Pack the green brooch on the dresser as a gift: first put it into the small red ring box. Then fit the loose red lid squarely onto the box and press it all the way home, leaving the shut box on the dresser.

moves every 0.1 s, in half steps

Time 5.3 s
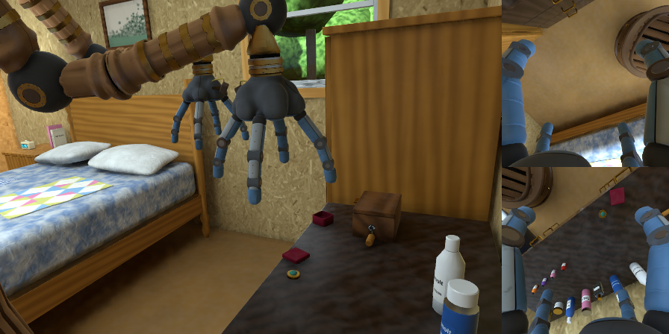C515 R505540410501600504595501469195t500390679i609500679m500609679r391500679e403491414 L464539511500600499485499401195t500610679i610500679m500390679r390500679e368476553

R498498496 L500498497
Li503500499r497500499
R498500499 Li513500495r487500495
L497498498i523500489r477500489
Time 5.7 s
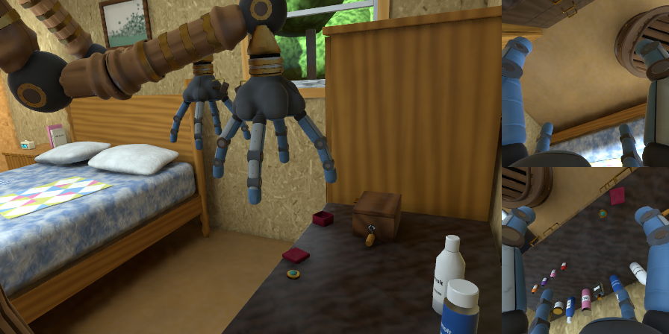C515 R505540410501600504595501469195t500390679i609500679m500609679r391500679e403491414 L464539511500600499485499401195t500610679i618500676m500390679r382500676e369476553

Li529500483r471500483
Li522500484r478500484
Li512500491r489500491
Li505500496r495500496
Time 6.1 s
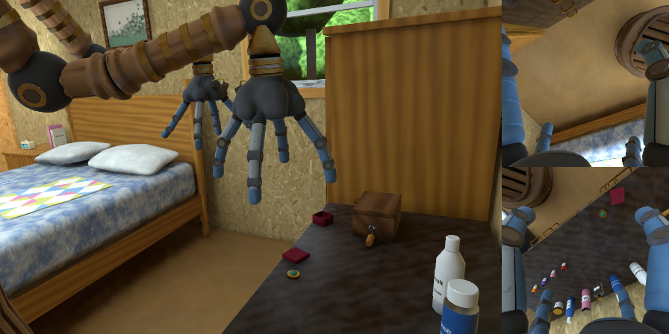C515 R505540410501600504595501469195t500390679i609500679m500609679r391500679e403491414 L464539511500600499485499401195t500610679i642500661m500390679r360500663e368476553

Li505500496
Lm500501500r494500495
R502498484500502497500 L504504485501502496500t500494500m500506500
R508496466499504492500 L510512467500506490500t500488500m500512500
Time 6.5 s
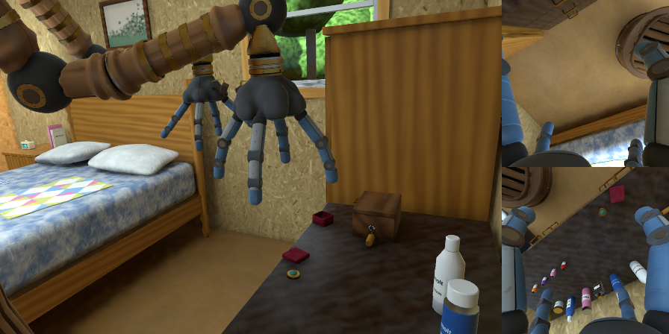C515 R506540409502600503595499468195t500390679i609500679m500609679r391500679e403492414 L465540509502600499484500401191t500606679i646500658m500395679r355500658e368477552

R516496449499506484500 L513518450498512483500t500489500m500511500
R519496439498508476500 L516524439495516476500t500491500m500511500e484518485
R520496435497510470500 L519526439497520470500t500494500m500511500e477518487
R518496436497510468500 L518524441499520469500t500495500m500511500e470518487
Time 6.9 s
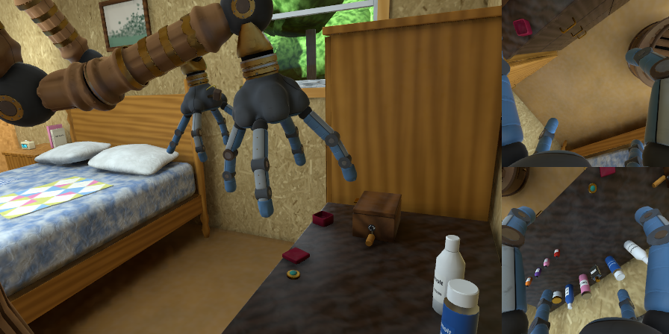C515 R511539396520598501591481462195t500390679i609500679m500609679r391500679e397496406 L470545496520598496472502404163t500593679i646500658m500410679r354500658e365481549

R519496439499512469500 L515522444500520467500t500495500m500511500e467518487
R518498441499512469500 L514522448500520467500t500493500m500511500e466516489
R515498451499510472500 L514520455500518470500t500492500m500511500e470514493
R512498461501506476500 L509516464501514476500t500492500m500511500
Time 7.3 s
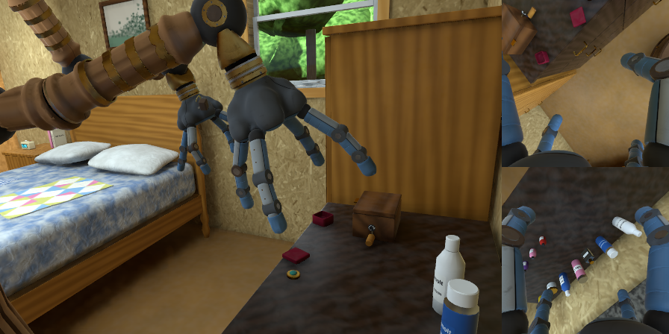C515 R516538384541591497581462456195t500390679i609500679m500609679r391500679e388502391 L474550486540591492460510409141t500584679i646500658m500423679r354500657e358484547

R508500466500506480500 L507514470501512478500t500492500m500512500
R509498469500506480500 L508512473502510481500t500492500m500512500
R508496473501504483500 L505510476502508484500t500492500m500512500
R507496475501502486500 L504508478501508486500t500492500m500505500
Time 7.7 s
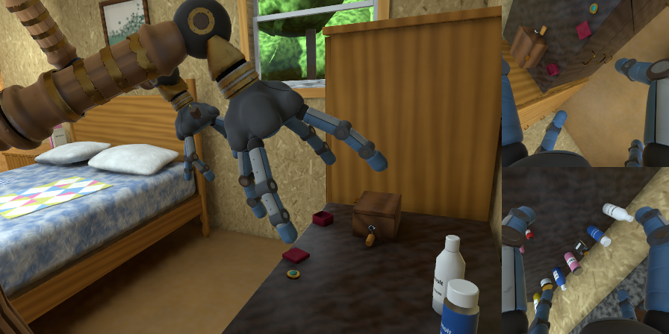C515 R519537378552585495574452452195t500390679i609500679m500609679r391500679e383505367 L476552480551586490455517412117t500574679i646500658m500438679r354500657e354486545

R504500478502502487500 L505508481502508487500t500492500m500504500
R503500477502502487500 L505508484502506487500t500489500
R503500477501504486500 L505510481501508486500t500498499m500505499
R509498464501506478500 L509514469503510480500t500499500m500501500
